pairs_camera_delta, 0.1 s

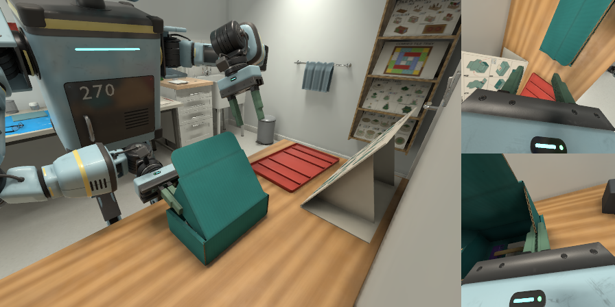R -117 125 492, 68 53 -50, -71 33 -62, 2. L 51 -94 564, 28 95 11, -76 15 63, 58. Base. Camera 442, 1 -89 -45

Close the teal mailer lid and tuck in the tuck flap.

R: position x=+0 y=+0 z=+0 rotation rx=+0.0 ry=+0.1 rz=-0.3 grip=-2 | L: position x=-23 y=+13 z=-34 rotation rx=+6.2 ry=+7.2 rz=+1.3 | base forward=+0 left=+0 turn_left=+0.0
